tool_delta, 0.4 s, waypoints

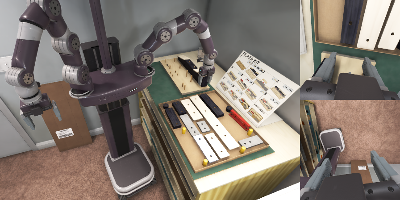R -449 568 515, 0 100 0, -88 0 -47, 94. L 366 768 1046, 0 100 1, -95 0 -30, 63. Base. Camera 919, -1 66 75, 100 2 0

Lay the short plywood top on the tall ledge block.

R500500500500500500500 L640546528500501500500 B500500500
